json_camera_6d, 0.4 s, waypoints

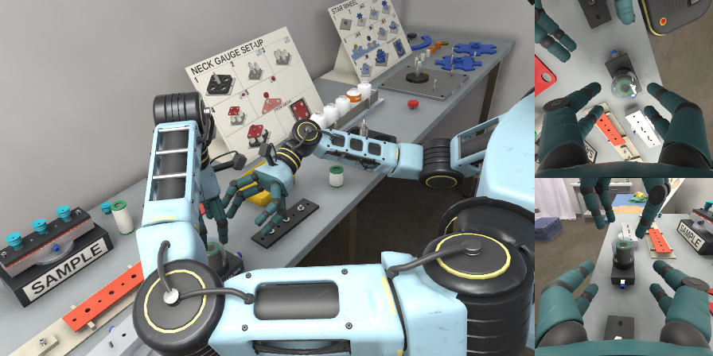R -43 75 821, -56 73 -39, -78 -30 56, 76, tips 19 -46 131, 19 46 131, -19 46 131, -19 -46 131. L -109 88 738, 9 83 56, 41 48 -77, 59, tips 19 38 131, 19 -38 131, -19 -38 131, -19 38 131. Base. Camera 608, -9 -82 -56
{"right": {"position": [-0.043, 0.075, 0.821], "rotation": [-0.294, -0.610, -0.736, -0.776, -0.298, 0.556], "gripper": 0.076, "thumb": [0.019, -0.046, 0.131], "index": [0.019, 0.046, 0.131], "middle": [-0.019, 0.046, 0.131], "ring": [-0.019, -0.046, 0.131]}, "left": {"position": [-0.109, 0.088, 0.738], "rotation": [0.906, -0.300, 0.297, 0.413, 0.479, -0.775], "gripper": 0.059, "thumb": [0.019, 0.038, 0.131], "index": [0.019, -0.038, 0.131], "middle": [-0.019, -0.038, 0.131], "ring": [-0.019, 0.038, 0.131]}, "base": [0.000, 0.000, 0.000]}

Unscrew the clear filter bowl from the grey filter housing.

{"right": {"position": [-0.061, 0.122, 0.816], "rotation": [-0.309, -0.613, -0.727, -0.754, -0.308, 0.581], "gripper": 0.076, "thumb": [0.019, -0.046, 0.131], "index": [0.019, 0.046, 0.131], "middle": [-0.019, 0.046, 0.131], "ring": [-0.019, -0.046, 0.131]}, "left": {"position": [-0.106, 0.107, 0.748], "rotation": [0.906, -0.300, 0.297, 0.413, 0.479, -0.775], "gripper": 0.060, "thumb": [0.019, 0.038, 0.131], "index": [0.019, -0.038, 0.131], "middle": [-0.019, -0.038, 0.131], "ring": [-0.019, 0.038, 0.131]}, "base": [0.000, 0.000, 0.000]}
